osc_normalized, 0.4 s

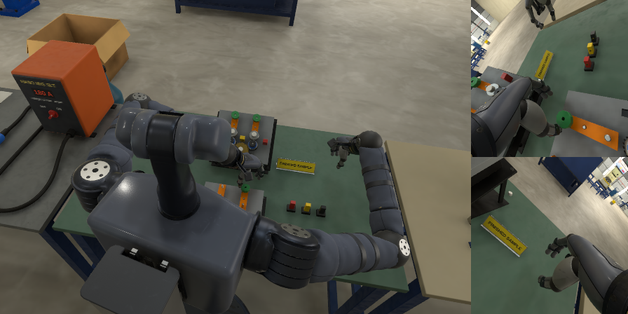R 620 -322 133, 0 0 -100, 94 34 0, 48, tips 15 15 124, 24 78 126, 6 78 125, -10 40 65, -21 39 59. L 431 -43 94, 0 0 -100, -83 56 0, 64, tips 13 -5 124, 24 -84 126, 6 -84 125, -10 -41 65, -22 -39 59. Base. Camera -210 -192 938, 64 21 -74, 35 -94 4

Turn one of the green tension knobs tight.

[0.000, 0.000, 0.000, 0.000, 0.000, 0.000, -0.01, 0.000, 0.000, 0.000, 0.000, 0.000, 0.000, 0.000, 0.000, 0.000, 0.000, 0.000, 0.000, 0.000, 0.000, 0.000, -0.022, -0.191, -0.002, 0.000, 0.000, 0.000, -0.21, 0.009, -0.021, 0.004, 0.000, 0.000, 0.000, 0.000, 0.000, 0.000, 0.000, 0.000, 0.000, 0.000, 0.000, 0.000, 0.000, 0.000, 0.000]
